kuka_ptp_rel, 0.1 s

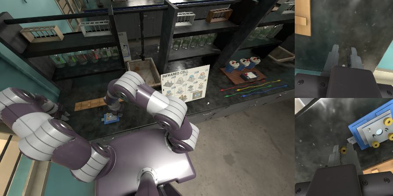R joints -46 34 29 85 0 31 -113, 354 116 82, 1 0 -100, 35 94 0, 15. L joints 40 37 27 75 0 43 -129, 409 487 112, -1 -1 -100, -100 -2 1, 24. Torso joints 804. Base. Camera 10 -14 786, 52 -13 -84, -24 -97 0

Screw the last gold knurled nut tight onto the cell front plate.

R: PTP_REL {A1 -1.18, A2 2.08, A3 -1.18, A4 -2.61, A5 -0.56, A6 1.74, A7 -9.92}
R: GRIP(9.8)
